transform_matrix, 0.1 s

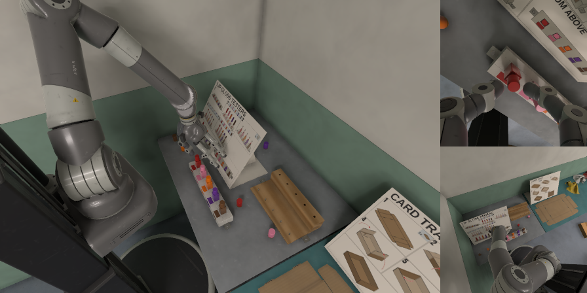R 424 71 116, 2 -6 -100, 34 -94 6, 26, tips 0 -26 176, 30 112 167, 0 23 178, -30 110 168. Base. Camera 47 -483 831, 47 51 -72, 71 -70 -3
matrix: 0.942 0.335 0.021 0.424 0.336 -0.940 -0.057 0.071 0.001 0.061 -0.998 0.116; gripper: 0.026; thumb: 0.000 -0.026 0.176; index: 0.030 0.112 0.167; middle: 0.000 0.023 0.178; ring: -0.030 0.110 0.168
base: 0.000 0.000 0.000

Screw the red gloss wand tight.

matrix: 0.668 0.743 0.046 0.423 0.744 -0.666 -0.040 0.071 0.001 0.061 -0.998 0.117; gripper: 0.027; index: 0.030 0.123 0.158; middle: 0.000 0.024 0.178; ring: -0.030 0.123 0.158
